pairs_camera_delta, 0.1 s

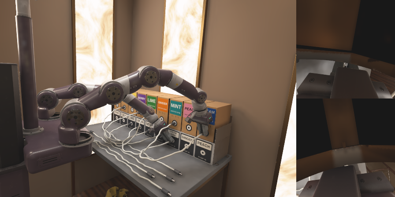R 295 181 924, 25 87 42, 69 15 -71, 16. L 137 264 1093, 61 79 1, 59 -45 -67, 16. Base. Camera 488, 5 -99 -16

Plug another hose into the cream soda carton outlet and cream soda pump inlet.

R: position x=+0 y=+0 z=-1 rotation rx=+0.9 ry=+0.4 rz=-1.2 grip=-16 | L: position x=+2 y=-1 z=+0 rotation rx=+0.6 ry=-0.8 rz=-1.3 grip=-16 | base forward=+1 left=+0 turn_left=+0.1
